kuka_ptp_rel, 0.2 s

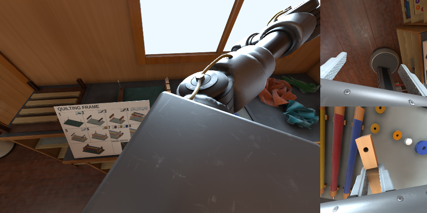R joints 65 121 -120 80 -41 20 -3, -39 -780 121, 0 1 -100, -85 53 1, 22. L joints 135 33 -131 94 -75 36 142, 538 332 418, 0 0 -100, 0 -100 0, 110. Torso joints 863. Base. Head -64 53. Camera 82 -67 701, 26 -55 -80, -90 -44 0

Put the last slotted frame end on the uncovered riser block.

R: PTP_REL {A1 -2.88, A2 -6.23, A3 1.31, A4 -10.95, A5 -0.24, A6 7.14, A7 -3.89}
R: GRIP(0.0)
L: PTP_REL {A1 0.03, A2 0.04, A3 0.01, A4 0.07, A5 0.00, A6 -0.02, A7 0.03}
